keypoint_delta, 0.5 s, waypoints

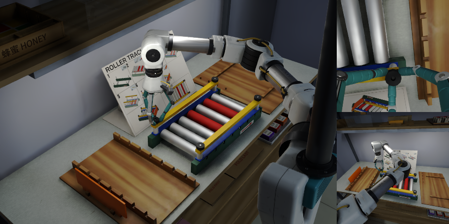R -55 875 1093, 0 100 0, -98 0 -21, 23, tips 0 -17 199, 15 9 199, -18 9 199. Base. Camera 1815, -1 61 79, 100 1 0

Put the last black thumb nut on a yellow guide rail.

R500500499494500523506500477t500497501i502501500m497502501 B500500500
